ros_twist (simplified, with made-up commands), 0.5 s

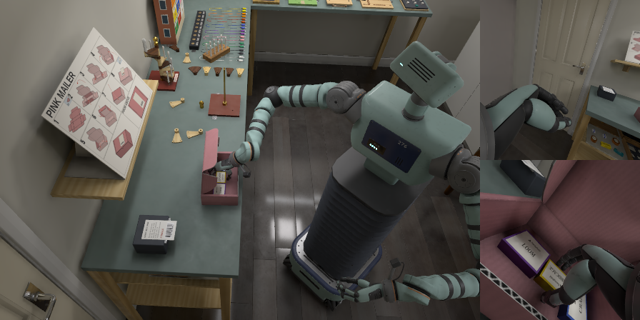R 459 -462 869, 8 -8 -99, 71 -70 12, 53, tips 12 6 104, 18 70 105, 3 71 106. L 504 161 1006, 5 -87 -50, -100 -1 -9, 6, tips 13 -30 105, 18 -49 105, 3 -49 105. Base. Camera 1001 199 2042, -44 -45 -78, -73 68 2

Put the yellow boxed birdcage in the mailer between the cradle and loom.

right_twist: {linear: {x: 0.000, y: 0.000, z: 0.016}, angular: {x: 0.00, y: 0.00, z: 0.00}}
right_gripper: {position: 0.057}
right_thumb: {thumb_x: 0.000, thumb_y: 0.000, thumb_z: 0.000}
right_index: {index_x: 0.000, index_y: 0.000, index_z: 0.000}
right_middle: {middle_x: 0.000, middle_y: 0.000, middle_z: 0.000}
left_twist: {linear: {x: 0.000, y: 0.004, z: -0.003}, angular: {x: 0.02, y: -0.03, z: -0.04}}
left_gripper: {position: 0.000}
left_thumb: {thumb_x: 0.000, thumb_y: -0.004, thumb_z: -0.002}
left_index: {index_x: -0.001, index_y: 0.002, index_z: -0.001}
left_middle: {middle_x: 0.000, middle_y: 0.002, middle_z: 0.001}
cmd_vel: {linear: {x: 0.000, y: 0.000}, angular: {z: 0.000}}
